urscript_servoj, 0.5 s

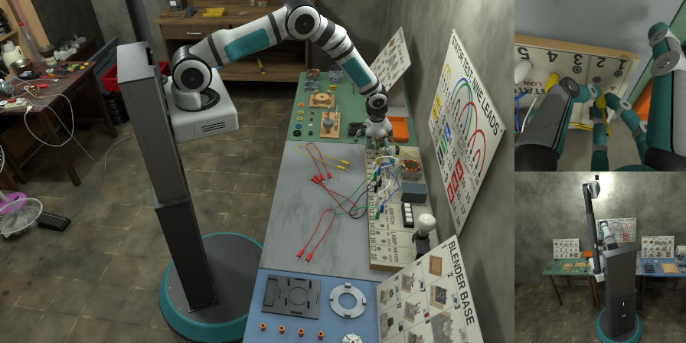R joints 7 65 78 14 25 -39, 723 -54 72, 22 7 -97, 91 34 23, 7, tips 0 -10 143, 89 -29 145, 8 9 143, -8 9 144, -95 -31 143. Torso joints 840. Base. Camera -13 -1097 1017, 17 74 -66, 96 -28 -7
servoj([0.1206, 1.1429, 1.3569, 0.2388, 0.4420, -0.6782])
rq_move(244)
set_thumb([0.000, -0.010, 0.143])
set_index([0.089, -0.029, 0.145])
set_middle([0.008, 0.009, 0.143])
set_ring([-0.008, 0.009, 0.144])
set_little([-0.095, -0.031, 0.143])
set_torso([0.840])
set_base([0.000, 0.000, 0.0000])

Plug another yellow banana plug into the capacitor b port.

servoj([0.1184, 1.1769, 1.3219, 0.2115, 0.4551, -0.6509])
rq_move(247)
set_thumb([0.000, 0.013, 0.125])
set_index([0.089, -0.029, 0.146])
set_middle([-0.006, -0.007, 0.128])
set_ring([0.006, -0.008, 0.129])
set_little([-0.101, -0.033, 0.139])
set_base([0.000, 0.000, -0.0001])
